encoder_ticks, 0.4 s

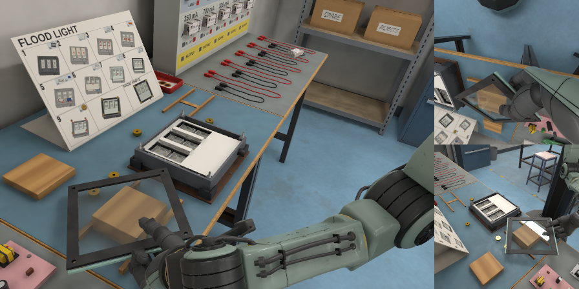R joints -63 22 75 -46 -89 -101, 518 383 74, 94 -33 -12, -11 4 -99, 24, tips 20 41 149, 31 83 150, 8 84 151, -13 49 80. Torso joints 631. Base. Camera 219 691 576, 42 -71 -57, -81 -58 13
1335,2299,2905,1528,1030,903,24,20,41,149,31,83,150,8,84,151,-13,49,80,631,0,0,2048

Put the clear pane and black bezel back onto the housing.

1334,2299,2907,1528,1030,902,18,19,46,149,31,83,150,8,82,150,-13,49,80,631,0,0,2048
